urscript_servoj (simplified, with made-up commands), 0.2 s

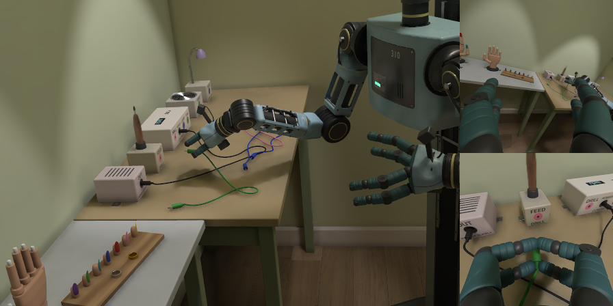R joints 9 15 -6 108 -27 -76 139, 560 -387 881, 62 -58 -53, -68 -73 0, 0, tips 19 -4 110, 19 6 111, -19 10 109, -19 -9 109. L joints -10 21 57 122 -71 88 -120, 385 367 1071, 71 -70 -7, -65 -69 32, 112, tips 19 66 131, 19 -66 131, -19 -66 131, -19 66 131. Torso joints 666. Base. Camera 864 1249 1528, -23 -90 -38, -95 29 -11
right: servoj([0.1512, 0.2682, -0.0976, 1.8882, -0.4759, -1.3335, 2.4336])
right: rq_move(255)
right: set_thumb([0.019, -0.004, 0.110])
right: set_index([0.019, 0.006, 0.111])
right: set_middle([-0.019, 0.010, 0.109])
right: set_ring([-0.019, -0.009, 0.109])
left: servoj([-0.1661, 0.3596, 0.9896, 2.1279, -1.2402, 1.5386, -2.0942])
left: rq_move(0)
left: set_thumb([0.019, 0.066, 0.131])
left: set_index([0.019, -0.066, 0.131])
left: set_middle([-0.019, -0.066, 0.131])
left: set_ring([-0.019, 0.066, 0.131])
set_torso([0.666])
set_base([0.000, 0.000, 0.0000])

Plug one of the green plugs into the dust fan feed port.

right: servoj([0.1529, 0.2675, -0.0988, 1.8861, -0.4765, -1.3336, 2.4335])
right: set_thumb([0.019, 0.001, 0.106])
right: set_index([0.019, -0.003, 0.104])
right: set_middle([-0.019, 0.003, 0.104])
right: set_ring([-0.019, -0.002, 0.104])
left: servoj([-0.1652, 0.3607, 0.9884, 2.1252, -1.2413, 1.5382, -2.0951])
set_base([-0.028, -0.051, -0.0016])
